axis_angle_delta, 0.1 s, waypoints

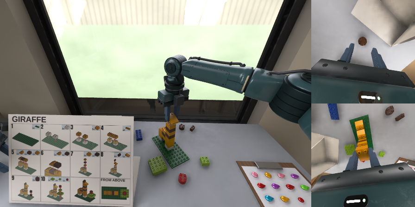R 541 -45 938, 1 0 -100, 49 -87 0, 30. L 391 570 815, 9 -18 -98, -91 -41 0, 51. Base. Camera 119 3 1254, 85 4 -52, 4 -100 0

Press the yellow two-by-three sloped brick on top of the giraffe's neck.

right position: -0.1 0.0 -1.3; rotation: -0.47 0.12 -0.87 0.9; gripper: 0.1
left position: 0.0 0.0 0.0; rotation: 0.45 -0.84 0.30 0.2
base: 0.0 0.0 0.0
